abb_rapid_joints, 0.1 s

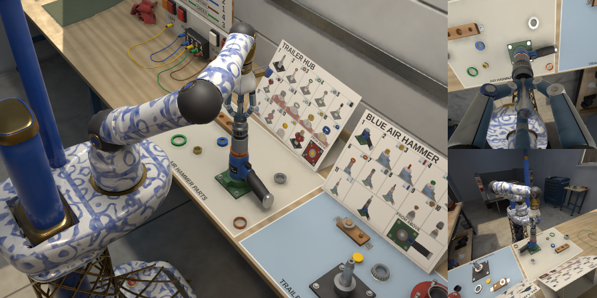R joints 71 56 97 112 124 -85 -9, 441 -64 296, -2 -3 -100, -64 -77 4, 6, tips 0 -9 145, 11 6 146, -10 6 147. Torso joints 591. Base. Camera -284 -983 1231, 43 59 -68, 81 -58 0
MoveAbsJ [71.1,55.7,97.4,112.5,123.8,-85.2,-8.5], vmax, fine, tool0;
g_MoveTo 6.0;
Set_thumb [0.0,-8.9,145.2];
Set_index [10.8,6.5,146.4];
Set_middle [-10.0,5.5,146.5];
Set_torso [591.0];
Set_base [0.0,0.0,0.0];

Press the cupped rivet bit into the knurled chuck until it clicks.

MoveAbsJ [71.1,55.6,97.5,112.4,123.9,-85.3,-8.6], vmax, fine, tool0;
g_MoveTo 19.2;
Set_thumb [0.0,9.1,134.1];
Set_index [-19.5,-8.3,123.4];
Set_middle [21.0,-7.6,123.5];
Set_base [-0.1,-0.2,0.0];
